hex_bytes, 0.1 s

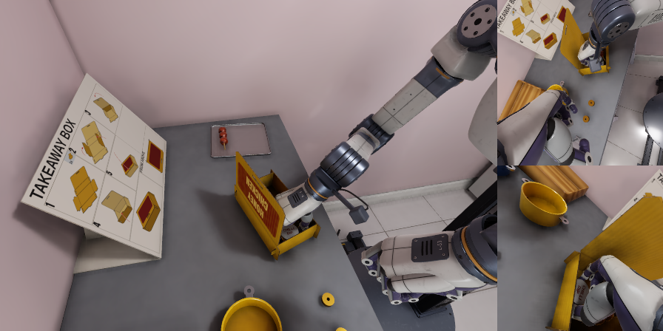R 106 569 322, 3 100 1, -96 4 -26, 25, tips 15 19 124, 15 73 126, 6 45 63, -10 43 56, -23 41 51. L 244 402 142, 28 95 -14, 86 -31 -41, 32, tips 15 -15 108, 15 -79 109, 6 -44 74, -10 -40 66, -21 -39 59. Base. Camera 593, 1 72 69, 100 -1 0

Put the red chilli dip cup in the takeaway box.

800800800800800800A147FD7F27FF80081D7FF8007F98278017F88148047FA813800800800800800800A9A800800800800800800800800800800800800800800800800800800
